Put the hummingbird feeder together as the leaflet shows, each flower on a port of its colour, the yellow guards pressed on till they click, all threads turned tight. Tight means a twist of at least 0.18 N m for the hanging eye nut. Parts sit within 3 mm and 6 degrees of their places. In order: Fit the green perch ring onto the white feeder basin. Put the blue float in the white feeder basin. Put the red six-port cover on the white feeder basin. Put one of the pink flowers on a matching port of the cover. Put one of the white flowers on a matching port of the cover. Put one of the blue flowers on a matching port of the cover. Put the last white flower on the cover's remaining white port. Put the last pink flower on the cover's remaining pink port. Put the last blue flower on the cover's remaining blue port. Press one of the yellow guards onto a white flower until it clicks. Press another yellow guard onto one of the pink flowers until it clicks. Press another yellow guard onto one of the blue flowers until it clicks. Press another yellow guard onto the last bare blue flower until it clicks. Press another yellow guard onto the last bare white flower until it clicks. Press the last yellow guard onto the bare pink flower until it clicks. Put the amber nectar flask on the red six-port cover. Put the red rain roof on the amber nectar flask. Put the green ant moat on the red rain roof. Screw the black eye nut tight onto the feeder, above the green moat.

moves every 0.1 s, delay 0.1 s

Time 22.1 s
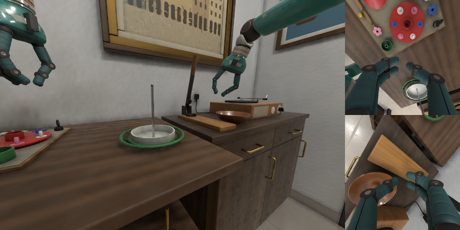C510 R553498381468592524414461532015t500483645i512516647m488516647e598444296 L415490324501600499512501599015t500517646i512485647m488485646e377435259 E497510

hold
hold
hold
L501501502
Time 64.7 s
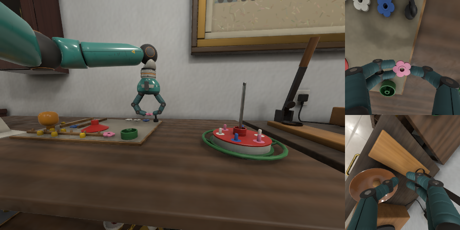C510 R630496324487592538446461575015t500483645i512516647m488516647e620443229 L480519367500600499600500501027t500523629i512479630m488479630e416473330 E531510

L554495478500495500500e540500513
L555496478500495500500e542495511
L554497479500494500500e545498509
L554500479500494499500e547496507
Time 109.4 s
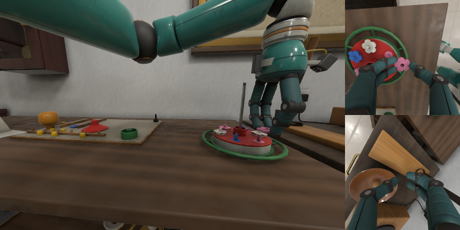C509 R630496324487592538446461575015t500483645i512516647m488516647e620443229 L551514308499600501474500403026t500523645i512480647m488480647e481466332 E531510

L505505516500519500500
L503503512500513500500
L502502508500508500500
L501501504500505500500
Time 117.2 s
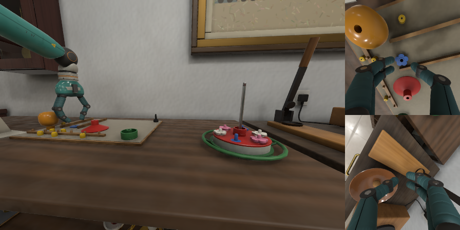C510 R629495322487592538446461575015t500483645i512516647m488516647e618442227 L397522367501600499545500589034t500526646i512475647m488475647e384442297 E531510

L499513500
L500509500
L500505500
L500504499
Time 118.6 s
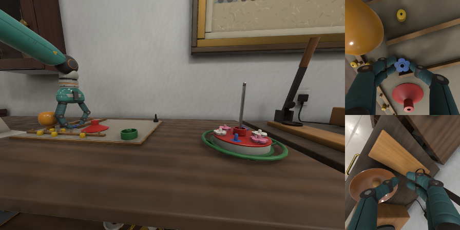C510 R629495322487592538446461575015t500483645i512516647m488516647e618442227 L397528367501600500545500589027t500523646i512480646m488478647e385443298 E531510

Lt500498499i500501500m500502499
Lt500495499m500504499
hold
L500500500m500503499
L500493499i500501499
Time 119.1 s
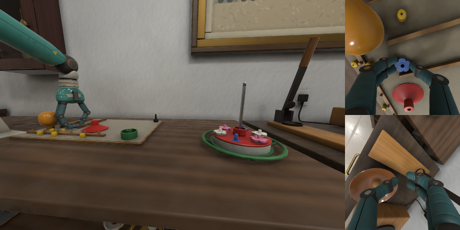C510 R629495322487592538446461575015t500483645i512516647m488516647e618442227 L397528367501600500545500589026t500523646i512481647m488479647e385443298 E531510

L503485498
L514480494500498500500
L527478489500496500500e496496491
L539478484500494500500
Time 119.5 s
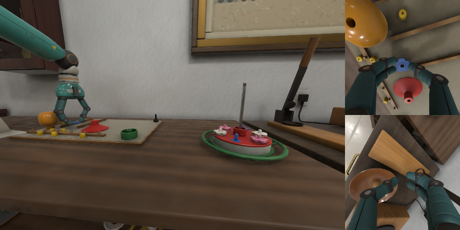C510 R629495322487592538446461575015t500483645i512516647m488516647e618442227 L400522366501600499544500590025t500522646i512481646m488479647e384441296 E531510

L548479481500493500500
L554482479499493500500
L556485479499493500500
L557490480500492500500
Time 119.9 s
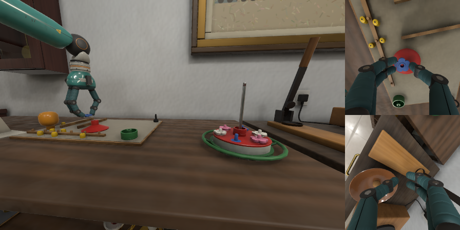C510 R629495322487592538446461575015t500483645i512516647m488516647e618442227 L420513358501600500535500594025t500522646i512481646m488479647e384439294 E531510

L557492480500492500500
L557494480499492499500
L558495481499492499500
L558496481500492500500
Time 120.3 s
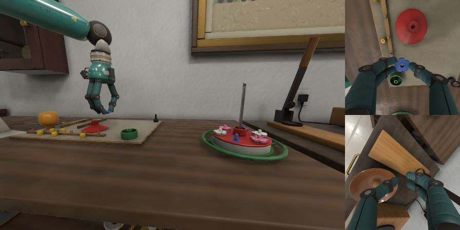C510 R629495322487592538446461575015t500483645i512516647m488516647e618442227 L445509349501600500524500597025t500522646i512481646m488479647e387443301 E531510

L558498481500492500500
L558499481500492500500e534520538
L558500481500493500500
L558500481500493499500
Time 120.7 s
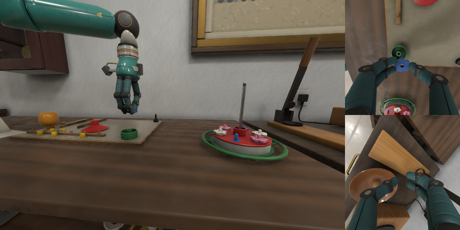C510 R629495322487592538446461575015t500483645i512516647m488516647e618442227 L470508340501600500513500599025t500522646i512481646m488479647e398452317 E531510

L558502480499492499500
L558503480500492499500
L557505481500492500500
L558506481500492500500
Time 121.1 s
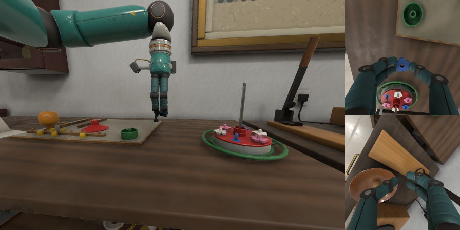C510 R630495324487592538446461575015t500483645i512516647m488516647e620442229 L497509333501600500502500600025t500522646i512481646m488479647e422460332 E531510

L558508481500492500500e560508512
L556509481500493499500
L553509482500493499500
L545509485500494499500
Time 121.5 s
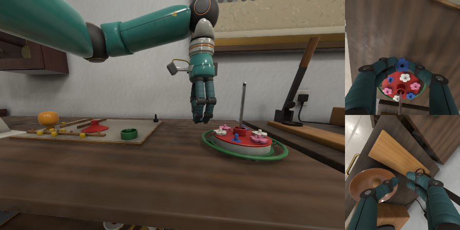C510 R629495322487592538446461575015t500483645i512516647m488516647e618442227 L520512323501600500490500600025t500522646i512481646m488479647e446464336 E531510

L535507488500496499500
L524505491500497499500
L515503494
L508502497500499500500
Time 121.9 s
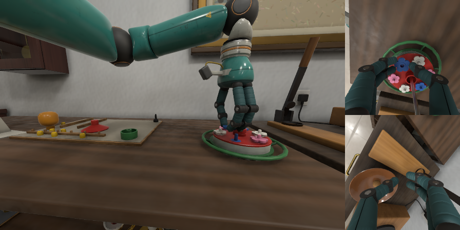C510 R629495322487592538446461575015t500483645i512516647m488516647e618442227 L536515317501600500483501599025t500522646i512481646m488479647e463466335 E531510

L504501499
L502500500
hold
hold
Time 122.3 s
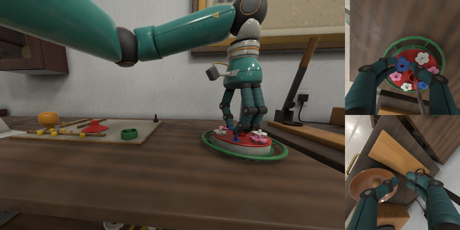C510 R629495322487592538446461575015t500483645i512516647m488516647e618442227 L539515317501600500482501598025t500522646i512481646m488479647e466467335 E531510

hold
L500502500502500498500
L500504499502500497500
L500504499
L500503500
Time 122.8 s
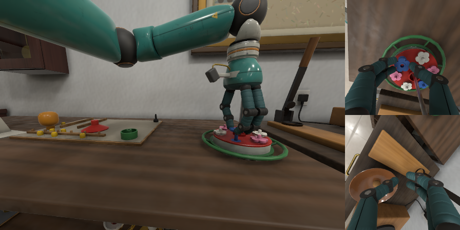C510 R629495322487592538446461575015t500483645i512516647m488516647e618442227 L539516316503600501482499598025t500522646i512481646m488479647e465467335 E531510

L500503500
L500503500
L500504500501500500500
L500505500
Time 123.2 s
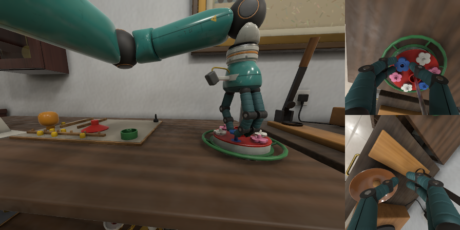C510 R629495322487592538446461575015t500483645i512516647m488516647e618442227 L539517316504600501482499598025t500522646i512481646m488479647e465468335 E531510

L500506500500500500500
L500508500
L500507500
L500504500
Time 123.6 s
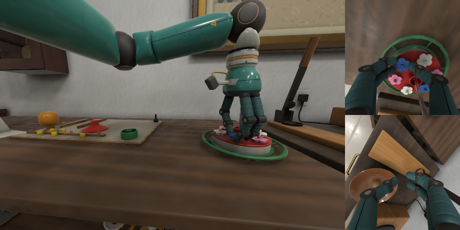C510 R629495322487592538446461575015t500483645i512516647m488516647e618442227 L539520317504600502482499598025t500522646i512481646m488479647e464469335 E531510

L500502500
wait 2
Lt500498500m500503500
Lt500499500i500501500m500501500
Lt500501500i500499500m500499500
L500500500t500502500i500497500m500498500
Lt500503500i500497500m500497500
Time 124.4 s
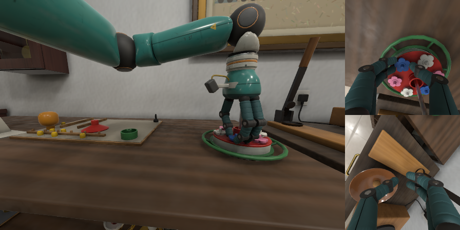C510 R629495322487592538446461575015t500483645i512516647m488516647e618442227 L539521317504600502482499598026t500523646i512481646m488478647e464470335 E531510

Li500497500
Lm500498500
Lm500498500
Lm500499500
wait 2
L498493500t500494500i500504501m500506500
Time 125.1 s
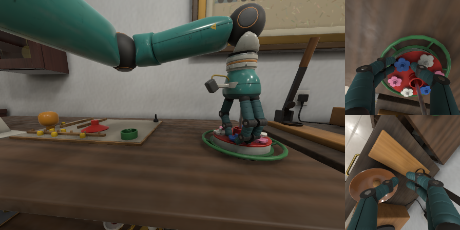C510 R629495322487592538446461575015t500483645i512516647m488516647e618442227 L539521317504600502482499598033t500526646i512477646m488475647e464470335 E531510

L493487501500502500500
L480486505500506500500t500494500i500505500
L466491508500511501500t500496499i500503499m500503499
L453495512499515501500t500490496i500508497m500508497
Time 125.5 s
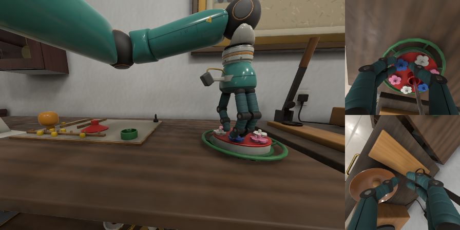C510 R629495322487592538446461575015t500483645i512516647m488516647e618442227 L535517317504600502486499599023t500521646i512480647m488480647e460468336 E531510

L445497515499518501500t500496499i500503499m500503499
L441499516499519501500t500494498i500505499m500505499e437491495
L442500516499520501500t500504502i500498502m500498502e438490490
L442501516500520501500e438489484
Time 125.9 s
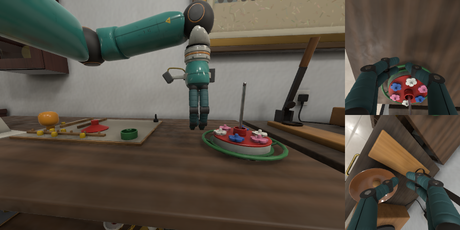C510 R629495322487592538446461575015t500483645i512516647m488516647e618442227 L512516323503600500512499599012t500514644i512486645m488485645e437465335 E531510

L441501515500520501500i500497501e439487478
L441500515500520501500m500499500e442481472
L442502513499521501500
L441502512499521500500
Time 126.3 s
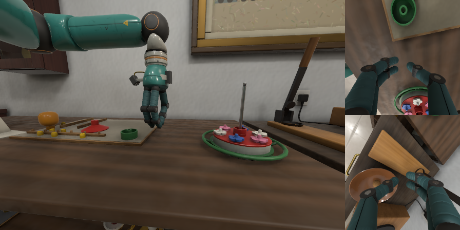C510 R629495322487592538446461575015t500483645i512516647m488516647e618442227 L487516330502600500540499591017t500518645i512483647m488483647e410459326 E531510

L440502511500520500500
L441501509500520501500
L440501508500521501500
L441502507500520500500
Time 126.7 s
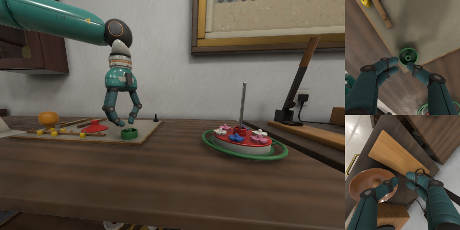C510 R630495324487592538446461575015t500483645i512516647m488516647e620443229 L462517337502600499566500575017t500518646i512483647m488483647e393448310 E531510

L439502506500520500500e482475456
L440501504500521500500
L440501504500521500500
L441501503500520501500
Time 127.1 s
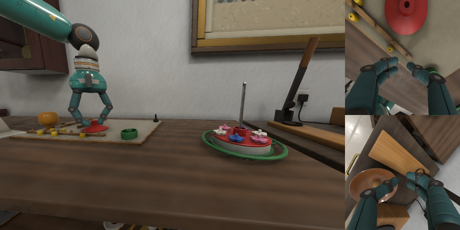C510 R629495322487592538446461575015t500483645i512516647m488516647e618442227 L434518338501600499585500552017t500518646i512483647m488483647e383436289 E531510

L445501502500519501500
L452501502500516500500e495497479
L462501502500513500500e495500485
L474501501500509500500
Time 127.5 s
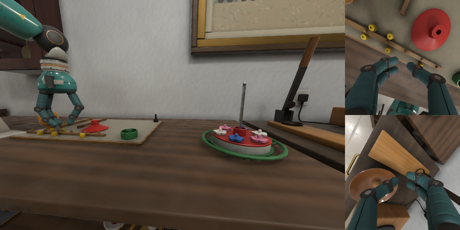C510 R629495322487592538446461575015t500483645i512516647m488516647e618442227 L410518339501600499596500527017t500518646i512483647m488483647e380432277 E531510

L484501500500506501500
L491501500
L495500501500501500500
L498500501500501500500
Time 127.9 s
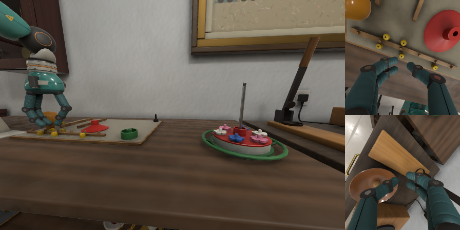C510 R630496324487592538446461575015t500483645i512516647m488516647e620443229 L404519341500600499598500518017t500518646i512483647m488483647e381432276 E531510

L500500500
hold
hold
L500509500
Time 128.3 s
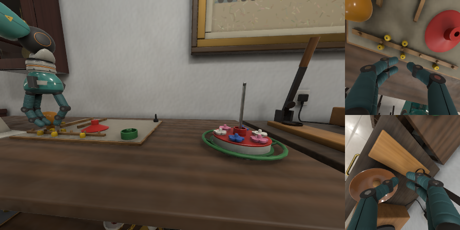C510 R630496324487592538446461575015t500483645i512516647m488516647e620443229 L403519341500600499599500517017t500518646i512483647m488483647e381432276 E531510

L500519500
L500519500
L499514500
L500509500
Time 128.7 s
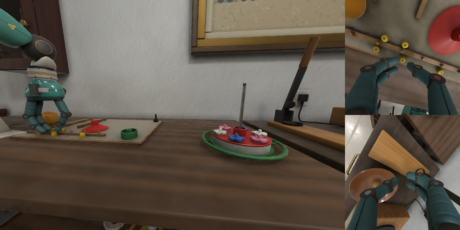C510 R630496324487592538446461575015t500483645i512516647m488516647e620443229 L403525341500600498599500517017t500518646i512483647m488483647e381433278 E531510

L500506500
hold
hold
hold
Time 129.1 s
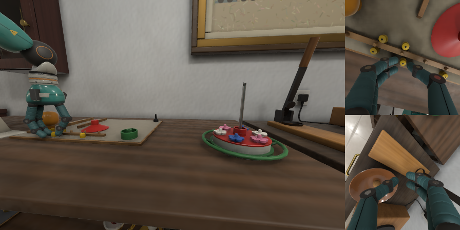C510 R630496324487592538446461575015t500483645i512516647m488516647e620443229 L403528341500600498599500517017t500518646i512483647m488483647e381434280 E531510

L500499501t500495500i500505500m500505500
hold
Lt500495500i500505500m500505500
Lt500497499i500503499m500502499
Lt500490496i500508497m500507497
